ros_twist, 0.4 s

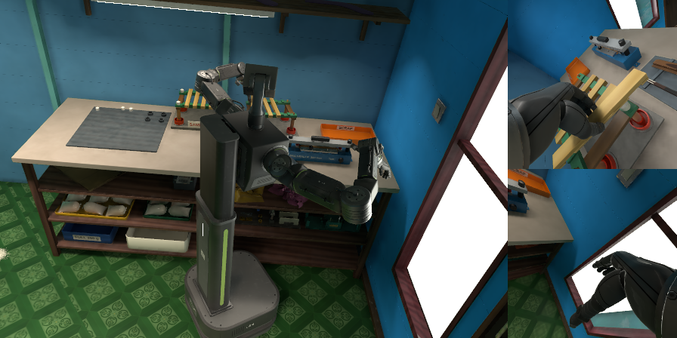R 451 -300 276, 0 0 -100, 100 0 0, 81, tips 13 -10 103, 18 89 104, 3 90 105, -11 90 102, -24 88 86. L 382 588 199, -1 0 -100, -82 58 0, 19, tips 13 -22 105, 18 -54 105, 3 -53 106, -10 -51 102, -24 -50 92. Base. Camera -628 -1109 1184, 43 68 -59, 88 -48 8

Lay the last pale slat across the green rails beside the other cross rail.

right_twist: {linear: {x: 0.000, y: 0.000, z: 0.000}, angular: {x: 0.00, y: 0.00, z: 0.00}}
right_gripper: {position: 0.081}
right_thumb: {thumb_x: 0.000, thumb_y: 0.000, thumb_z: 0.000}
right_index: {index_x: 0.000, index_y: 0.000, index_z: 0.000}
right_middle: {middle_x: 0.000, middle_y: 0.000, middle_z: 0.000}
right_ring: {ring_x: 0.000, ring_y: 0.000, ring_z: 0.000}
right_little: {little_x: 0.000, little_y: 0.000, little_z: 0.000}
left_twist: {linear: {x: 0.219, y: -0.041, z: -0.004}, angular: {x: 0.01, y: -0.02, z: 0.25}}
left_gripper: {position: 0.004}
left_thumb: {thumb_x: 0.000, thumb_y: 0.000, thumb_z: 0.000}
left_index: {index_x: 0.000, index_y: 0.000, index_z: 0.000}
left_middle: {middle_x: 0.000, middle_y: 0.000, middle_z: 0.000}
left_ring: {ring_x: 0.000, ring_y: 0.000, ring_z: 0.000}
left_little: {little_x: 0.000, little_y: 0.000, little_z: 0.000}
cmd_vel: {linear: {x: 0.000, y: 0.000}, angular: {z: 0.000}}
